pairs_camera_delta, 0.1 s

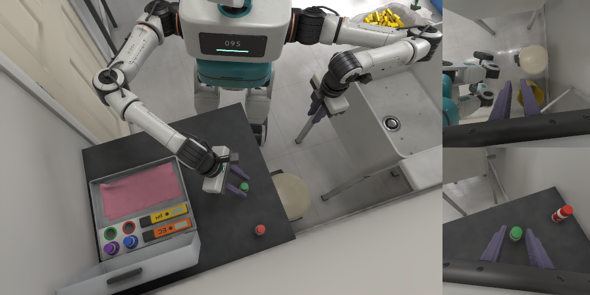R 69 121 876, 55 41 73, -21 91 -35, 42. L 307 -103 922, 2 36 93, 31 88 -35, 20. Base. Camera 921, -2 -36 -93

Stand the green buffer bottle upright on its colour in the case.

R: position x=+0 y=+0 z=+0 rotation rx=+0.0 ry=-0.1 rz=+0.0 grip=-23 | L: position x=+0 y=+0 z=+0 | base forward=+0 left=+0 turn_left=+0.0
